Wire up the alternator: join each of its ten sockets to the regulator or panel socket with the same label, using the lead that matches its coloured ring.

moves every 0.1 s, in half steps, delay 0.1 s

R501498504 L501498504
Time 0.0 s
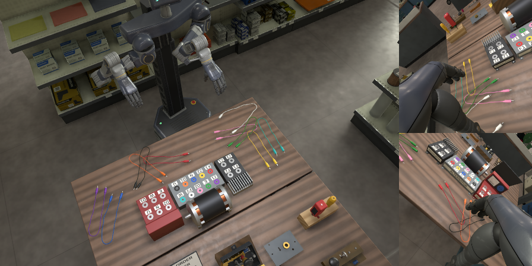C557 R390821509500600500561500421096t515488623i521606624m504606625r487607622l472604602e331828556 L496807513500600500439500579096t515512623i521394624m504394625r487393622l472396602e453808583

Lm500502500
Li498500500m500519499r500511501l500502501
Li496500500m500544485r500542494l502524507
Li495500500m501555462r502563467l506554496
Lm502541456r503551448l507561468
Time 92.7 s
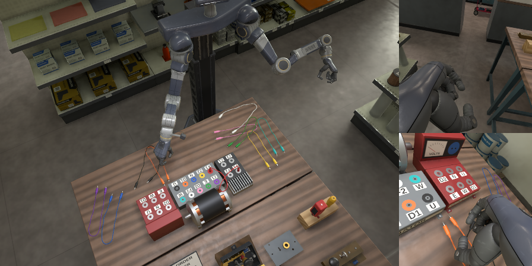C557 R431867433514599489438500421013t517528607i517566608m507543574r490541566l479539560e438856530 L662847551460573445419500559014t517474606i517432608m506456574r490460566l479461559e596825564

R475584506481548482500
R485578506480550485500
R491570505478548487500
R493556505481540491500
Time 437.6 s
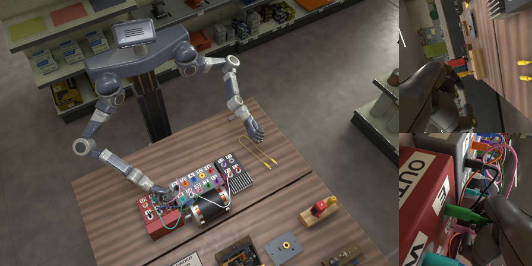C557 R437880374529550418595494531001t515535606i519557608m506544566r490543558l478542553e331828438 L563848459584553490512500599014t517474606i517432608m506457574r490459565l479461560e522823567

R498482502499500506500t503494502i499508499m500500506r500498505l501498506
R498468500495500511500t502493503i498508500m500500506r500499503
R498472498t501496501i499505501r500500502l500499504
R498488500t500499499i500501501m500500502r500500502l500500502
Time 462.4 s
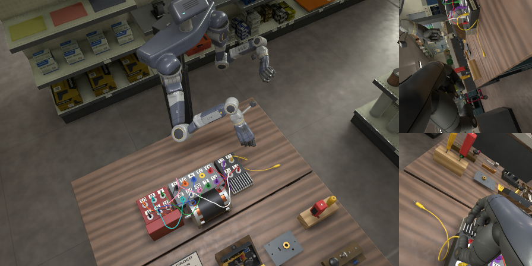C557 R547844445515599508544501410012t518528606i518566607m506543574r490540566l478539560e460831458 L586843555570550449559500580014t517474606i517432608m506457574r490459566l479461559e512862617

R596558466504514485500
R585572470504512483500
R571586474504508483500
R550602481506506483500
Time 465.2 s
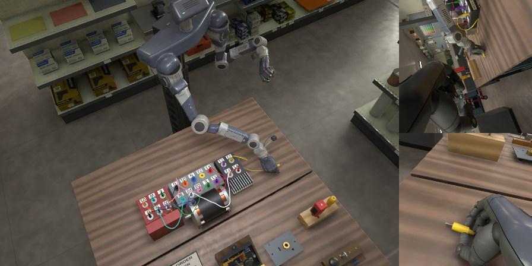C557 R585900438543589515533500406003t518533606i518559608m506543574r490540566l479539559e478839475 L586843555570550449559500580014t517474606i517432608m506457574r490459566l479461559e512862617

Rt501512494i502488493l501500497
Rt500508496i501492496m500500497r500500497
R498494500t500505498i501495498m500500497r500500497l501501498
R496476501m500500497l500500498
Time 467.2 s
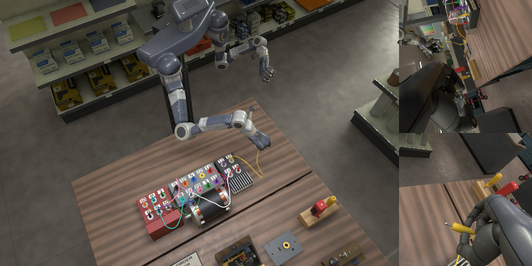C557 R553834438503600506596499472001t517535606i519557607m506545563r490543556l478542551e459822452 L586843555570550449559500580014t517474606i517432608m506457574r490459566l479461559e512862617

R443448496502436500500
R443450498502436498500
R441452498502434500500
R437458495500434500500
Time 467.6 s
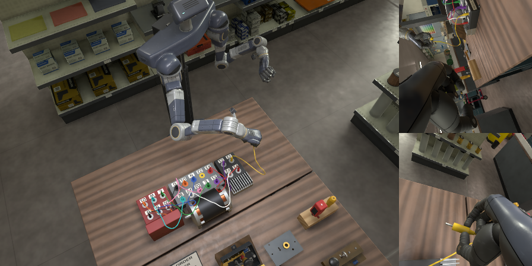C557 R540824437501600507598498521002t517535606i519557607m506545563r490543556l478542551e456816449 L586843555570550449559500580014t517474606i517432608m506457574r490459566l479461559e512862617

R428466492498438498500e486466484
R410480488489448493500e454484486
R392500481478462487500e416506494
R384532476465484479500e381552519
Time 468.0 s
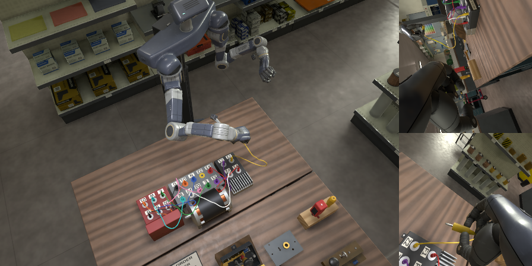C557 R518820433507600495581497558001t517535606i519557607m506545563r490543556l478542551e445813447 L586843555570550449559500580014t517474606i517432608m506457574r490459566l479461559e512862617

R383562472457502470500e372596552
R391576473455508466500t502510495i502490495e393624588
R399582472453510468500t501512494i502489494e419628616
R403588471451510468500
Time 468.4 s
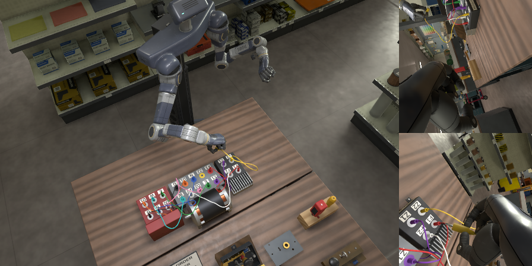C557 R498835426527590465584496554002t518534606i519557607m506545563r490543556l478542551e422838465 L586843555570550449559500580014t517474606i517432608m506457574r490459566l479461559e512862617

R410594474451510470500
R427604480452510472500t502512494
R445610481454510472500
R470606488460508477500
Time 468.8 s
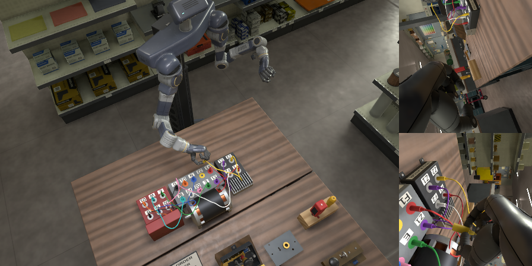C557 R481859419541560431588495548001t517535606i519557607m506545563r490543556l478542551e425860501 L586843555570550449559500580014t517474606i517432608m506457574r490459566l479461559e512862617

R489598493470506486500e582528592
R499578496483502492500e560512550
R502556500t502510495i502490495
R498528500t502509495i502491495
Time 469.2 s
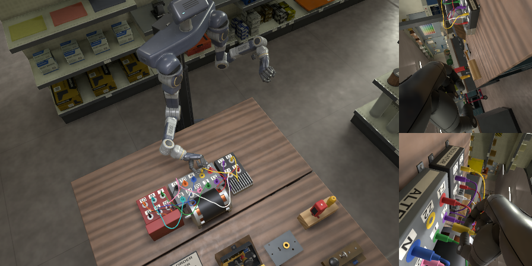C557 R481873418543550425588496547002t517534606i519557608m506545563r490543556l478542551e437864515 L587843555570550449559500580014t517474606i517432608m506457574r490459566l479461559e512862617

Rt501505497i501495497l500500499
Rt500505498
R500498502
hold
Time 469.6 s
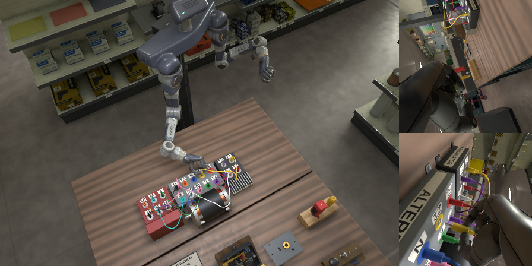C557 R481874418543550425588496547002t517534606i519557608m506545563r490544556l478542550e437864515 L586843555570550449559500580014t517474606i517432608m506457574r490459566l479461559e512862617

hold
hold
hold
R498506500501502496500
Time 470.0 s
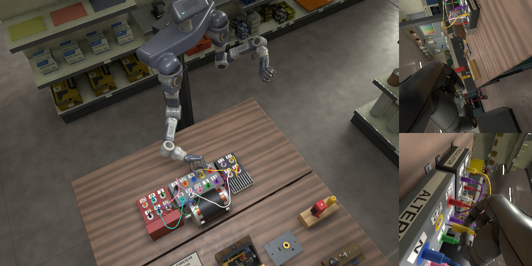C557 R481874418543550425588496547002t517534606i519557607m506545563r490544556l478542550e437864515 L586843555570550449559500580014t517474606i517432608m506457574r490459566l479461559e512862617

R498514498503502492500
R498516498503500494500
R498512500
R498512502
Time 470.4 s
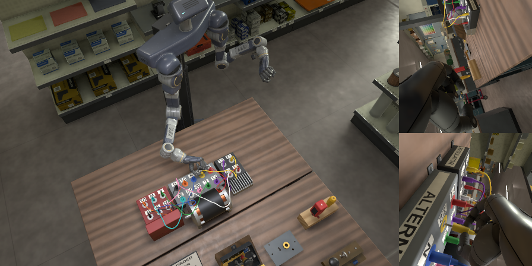C557 R481877417544550426588491547002t517534606i519557607m506545563r490544556l478542550e437864515 L586843555570550449559500580014t517474606i517432608m506457574r490459566l479461559e512862617

R498510502
R496506503
Rt502507497i501494497l501500501
R498504500t502508496i501493496
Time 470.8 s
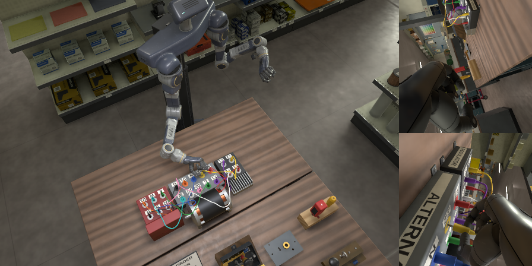C557 R481878418544550426588491547002t517534606i519557607m506545563r490544556l478542550e438864515 L586843555570550449559500580014t517474606i517432608m506457574r490459566l479461559e512862617

Rt502509495i501492496
Rt503512494i502489494
R497504506t504518490i504484490r499499500
R497502510498500502500t504519489i504482489
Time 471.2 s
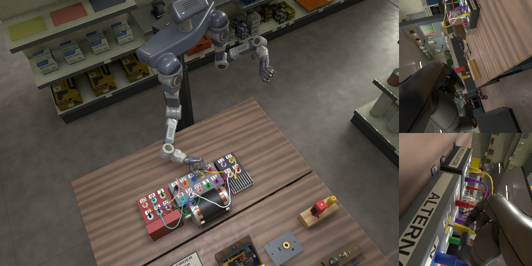C557 R481878418544550425588491547001t517535606i519557607m506545563r490543556l478542551e438864516 L586843555570550449559500580014t517474606i517432608m506457574r490459566l479461559e512862617

R497504506t504520488
R496506503i504482488
R494510503
R494514503r500501500
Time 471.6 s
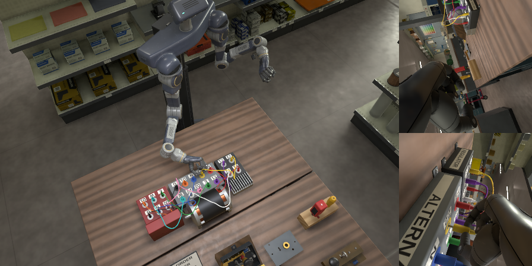C557 R481879419544549425588493547001t516535606i519557607m506545563r489543556l478542551e438864516 L586843555570550449559500580014t517474606i517432608m506457574r490459566l479461559e512862617

hold
hold
hold
hold
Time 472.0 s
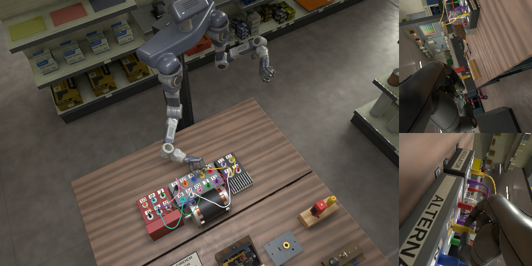C557 R480880419544549425588493547001t516535606i519557608m506545563r490544556l478542551e439864517 L586843555570550449559500580014t517474606i517432608m506457574r490459566l479461559e512862617

hold
hold
hold
hold
R498504500t504520488i504481487
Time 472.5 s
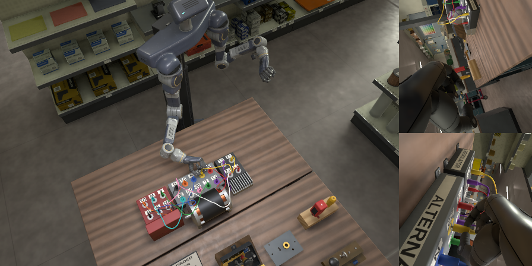C557 R480880419544549425588493547001t516535606i518557608m506545563r490544556l478542551e439864517 L586843555570550449559500580014t517474606i517432608m506457574r490459566l479461559e512862617

R500504500t503516491i503486491m500500502r500499501l500500501
R500500500t502505498i501497497m500499507r501496504l501498503
R498496500t501496501i499506500m500500508r500497508l501498507
R498480500497500506500t501494501i499508500m500499508r500499505l500499504
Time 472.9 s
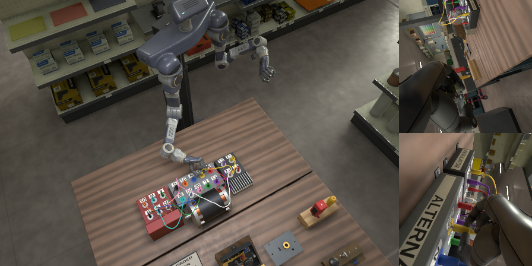C557 R481879419544550425588493547002t517534606i519559607m506544569r490540560l479540554e438864516 L586843555570550449559500580014t517474606i517432608m506457574r490459566l479461559e512862617

R500466500494500513500t501494501i499507501r500500503l500499502
R500474502493500511500m500499503r500500502l500500502
Rt501500500i500501500
Ri500499500m500500501r500500502
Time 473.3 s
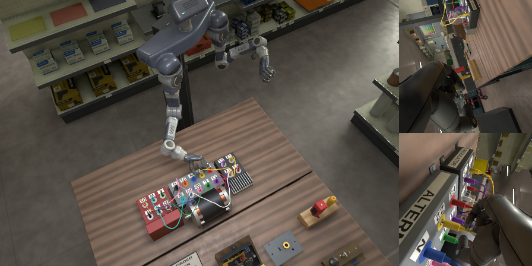C557 R481875419540550423588500547011t518529607i518565608m506543574r490540564l478539558e438864516 L586843555570550449559500580014t517474606i517432608m506457574r490459566l479461559e512862617

Rr500500502l501500501
hold
hold
Rt499500500
hold
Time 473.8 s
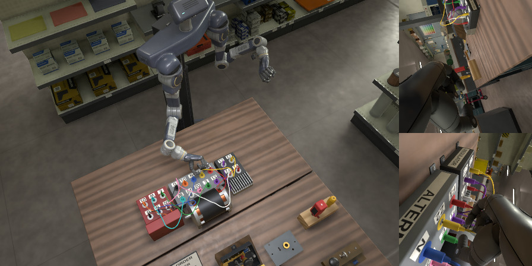C557 R481875418541550423588500547009t518530607i518564608m506543574r490540566l479539559e438864516 L586843555570550449559500580014t517474606i517432608m506457574r490459566l479461559e512862617

hold
R498502500t500501500i500498500
R498504500t500505500i500495500
Ri500495500
Ri501495500
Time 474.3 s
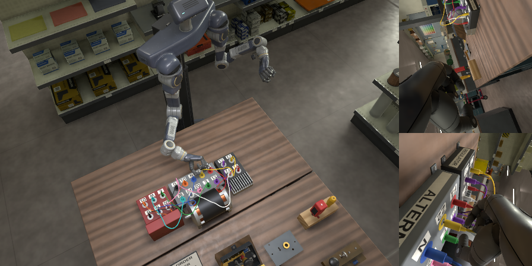C557 R481875418541550423588500547004t517533607i518561608m506543574r490540566l479539559e438864516 L586843555570550449559500580014t517474606i517432608m506457574r490459566l479461559e512862617

R498500500i501494500
hold
Rt500502500i500494500
R498500502t500503499i500494499
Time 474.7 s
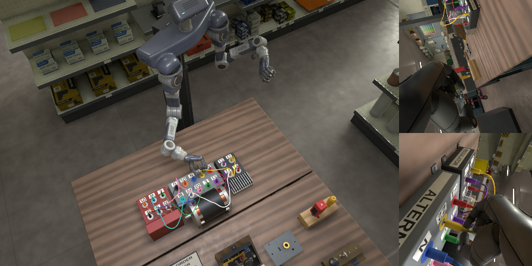C557 R481876418541550423588500547000t517535607i519555609m506543574r490540566l479539559e438864516 L586843555570550449559500580014t517474606i517432608m506457574r490459566l479461559e512862617

Rt500501499i500499499
Rt501507496i502492495m500500499r500500499l500500499
R498502500t502515491i503485490m500500497r500500497l500500497
R498504500t503520487i504480485
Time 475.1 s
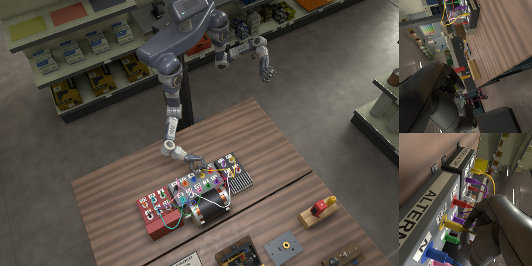C557 R481876418541550423588500547000t518537606i520553608m506543573r490540565l479539558e438864516 L586843555570550449559500580014t517474606i517432608m506457574r490459566l479461559e512862617

R496508501m500500497r500500497
R496512501m500500497r500500497l501501498
R494518501m500500497l501501498
R494522499m500500497r500500497l500501498
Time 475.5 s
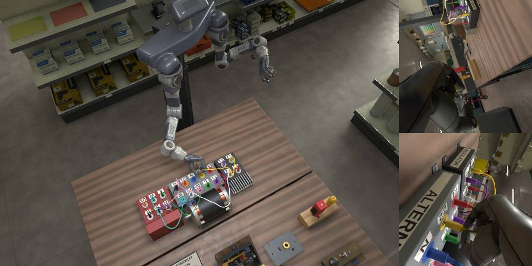C557 R480876418541549423588500547000t517538605i519553608m506543569r490540561l479540555e438864516 L586843555570550449559500580014t517474606i517432608m506457574r490459566l479461559e512862617

R494524499m500500497r500500497l500500498
R494528497
R494532497m500500497r500501497l500501498
R492536497
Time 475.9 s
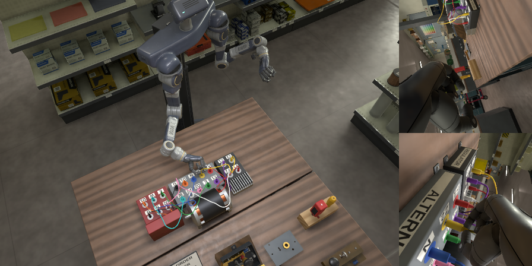C557 R480877418541549423588500547000t516538605i519554608m506543566r490540558l479541553e438864516 L587843556570550448559500580014t517474606i517432608m506457574r490459566l479461559e512862617

hold
R490530497m500501498r500501499l500501499
hold
hold
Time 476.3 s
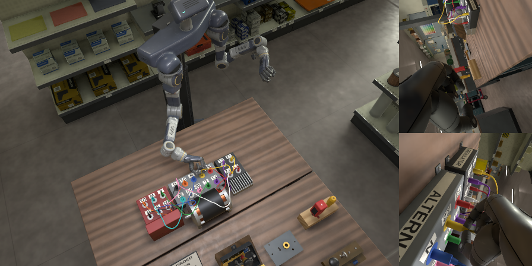C557 R480877418541548423588500547000t516538605i519554608m506544563r490542557l478542551e438864516 L587843556570550448559500580014t517474606i517432608m506457574r490459566l479461559e512862617

Rm500501500r499501499
hold
hold
hold
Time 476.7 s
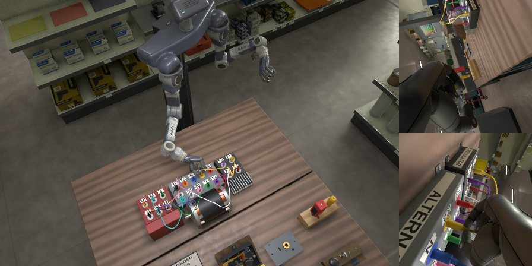C557 R480878418541549423588500547000t516539605i519554608m506545563r490542556l478542551e438864516 L587843556570550448559500580014t517474606i517432608m506457574r490459566l479461559e512862617

hold
R494510501 Lt500505500i500496500
R498494502t504517489i505480486r500501500 Lt498513503i498488503
R498490502t503511494i503487491m500500502r500500502l501499501 Lt498516511i498480515
R498490502t501498499i500502498m500497505r500498506l501498505 Lt498516516i498483516
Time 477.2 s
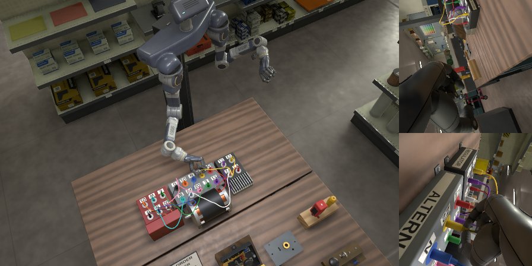C557 R480877418540551424588500547000t517538605i519553608m506545563r490543556l478542551e438864516 L586843555570550449559500580026t516482608i516424610m506456575r490459566l479461559e513862617

R496488503t500490501i499513500m500499509r500498505 Lt500510512i500491510
R496488503t499490501i498515500m500499506r500499507
R498492502t499489502l500500502
R498492502t499495501i499504500m500500504r500500504 Lt500501501
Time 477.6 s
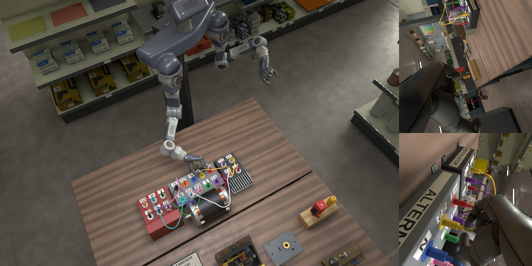C557 R480875418540550423588500547011t518529606i518566608m506543571r490540563l479540556e438864516 L586843555570550449559500580046t516495623i515411624m506456575r490459566l479461559e512862617

R495484511t500498500l500500502
R489472522
R483458537
R479446549t499496500i499504500l500499501
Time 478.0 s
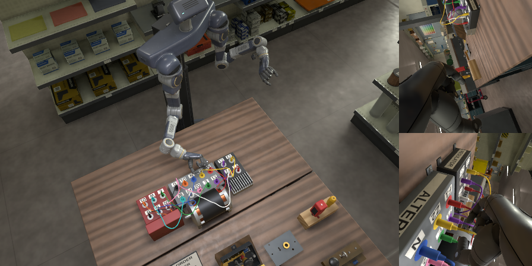C557 R479871421540550423588500547015t517526606i517568607m507543575r490540566l478540558e440864519 L586843555570550449559500580046t515496623i515411624m506456575r490459566l479461559e512862617

R478438562t498488503i498512503
R479434570t497484511i498520515
R483434577t499483516i499517516l501500501
R485438579t500490512i500509510
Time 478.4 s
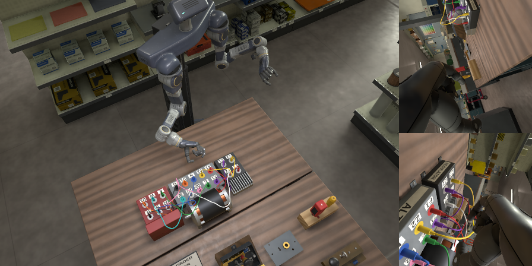C557 R475857435540550423588500547036t515513614i515585619m507543575r490540566l478539559e446863525 L586843555570550449559500580047t515496623i515411624m506456575r490459566l479461559e512862617

R490444574t500495506
R493452566e512496525
R493462553t500499501
R495474539t500499500
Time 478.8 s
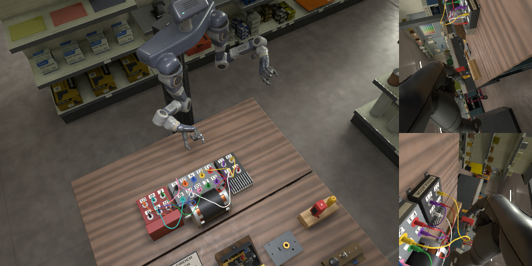C557 R473845452540550423588501547046t515505623i515589624m507543575r490540566l479539560e450862531 L586843555570550449559500580047t515496623i515411624m506456575r490459566l479461559e512862617

R497486519
hold
hold
hold
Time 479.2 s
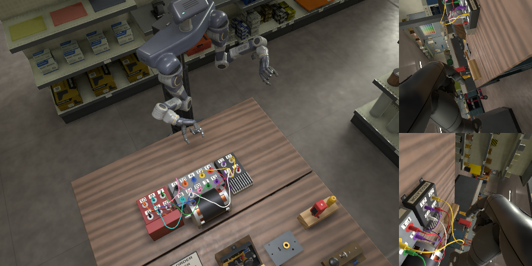C557 R473843454540550423588500547047t515504623i515589624m507543575r490540566l479539560e450862531 L586843555570550449559500580047t515496623i515411624m506456575r490459566l479461559e513862617

hold
hold
hold
hold
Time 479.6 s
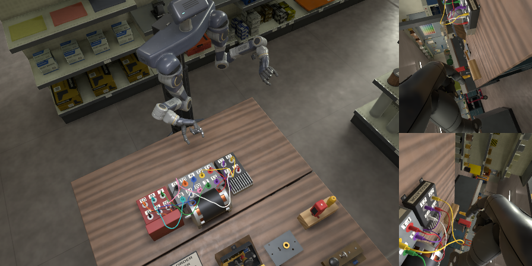C557 R473843454540550423588500547047t515504623i515589624m507543575r490540566l479539560e450862531 L586843555570550449559500580047t515496623i515411624m506456575r490459566l479461559e512862617

hold
hold
hold
hold
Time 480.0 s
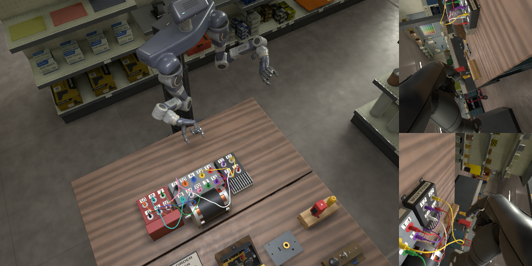C557 R473843454540550423588500547047t515504623i515589624m507543575r490540566l479539560e450862531 L586843555570550449559500580047t515496623i515411624m506456575r490459566l479461559e512862617

done
